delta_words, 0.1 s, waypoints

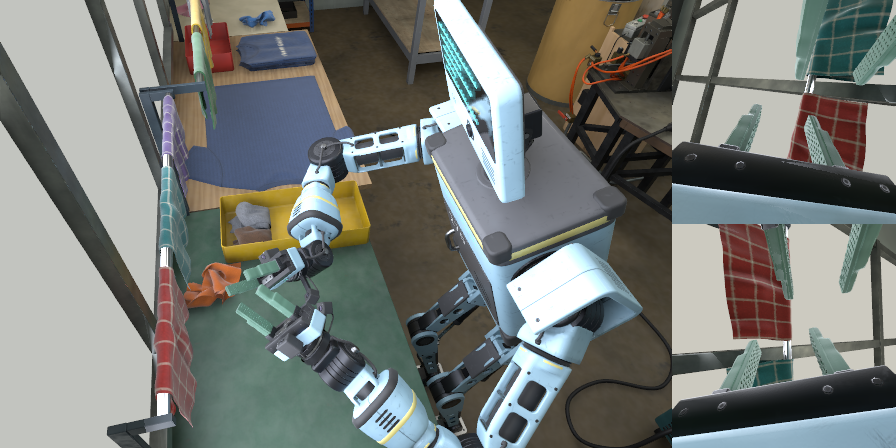R -170 725 491, -63 -46 -62, 61 -79 -3, 61. L -136 690 426, -76 -58 30, -63 77 -11, 54. Base. Camera 1086, 1 75 66, 100 -2 0

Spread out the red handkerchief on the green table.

R up 1 tipaway 0 L right 2 down 11 tipnear 2 ccw 1 tipleft 2 B500500500
